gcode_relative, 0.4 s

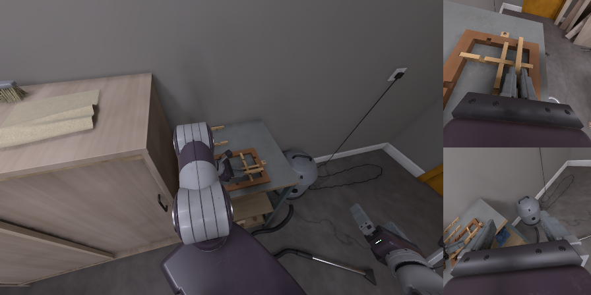R 421 -134 1017, 79 43 -45, 35 -90 -24, 94. L 341 298 848, 72 -40 -57, -49 -87 0, 11. Base. Head 47 49. Camera -7 58 1511, 45 48 -76, 73 -68 0

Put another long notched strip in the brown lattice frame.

T2 G91 G1 X1.5 Y1.5 Z-12.8 A0.0 B0.0 C0.0 S0.3
